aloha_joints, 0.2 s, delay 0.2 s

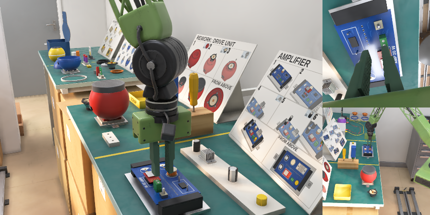R joints 7 50 108 0 22 48, 828 -95 982, 0 0 -100, -81 -58 0, 20. Torso joints 839. Base. Camera 967 -709 1333, -21 93 -31, 98 22 -1
[0.123, 0.865, 1.885, -0.006, 0.392, 0.830, 0.19, 0.839, 0.000, 0.000, 0.000]

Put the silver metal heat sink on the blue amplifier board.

[0.016, 0.874, 1.812, -0.003, 0.456, 0.934, 0.36, 0.839, 0.000, 0.000, 0.000]
